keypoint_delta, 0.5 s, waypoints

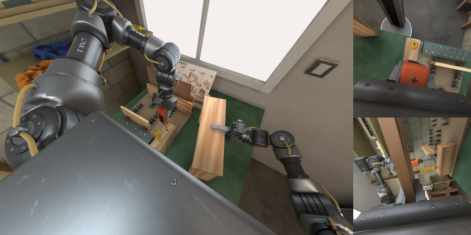R 180 505 284, -97 0 26, 0 100 0, 15. L -71 497 350, -16 94 -29, -84 3 54, 42. Base. Head 34 55. Camera 762, 0 82 57, 100 0 0

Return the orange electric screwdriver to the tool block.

R500500499499514501499485501 L512518506501497496485501507 B500500500
